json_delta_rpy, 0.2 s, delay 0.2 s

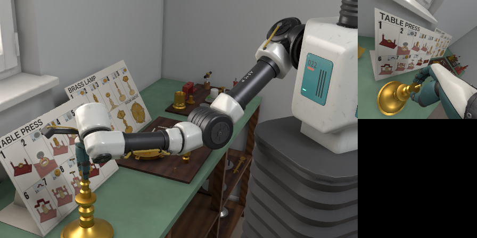R 572 -266 215, 0 0 -100, -17 -99 0, 23, tips 15 27 124, 24 65 125, 6 66 125, -10 43 56, -22 42 51. Base. Camera 817 721 834, -42 -81 -41, -89 44 5

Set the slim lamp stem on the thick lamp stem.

{"arm": {"position": {"x": -0.4, "y": -0.4, "z": -1.1}, "rotation": {"roll": 0.0, "pitch": 0.1, "yaw": 4.3}, "grip": 0.29, "thumb": {"thumb_x": -0.3, "thumb_y": -6.2, "thumb_z": 0.1}, "index": {"index_x": 0.2, "index_y": 5.4, "index_z": 0.1}, "middle": {"middle_x": 0.0, "middle_y": 4.4, "middle_z": 0.3}}}
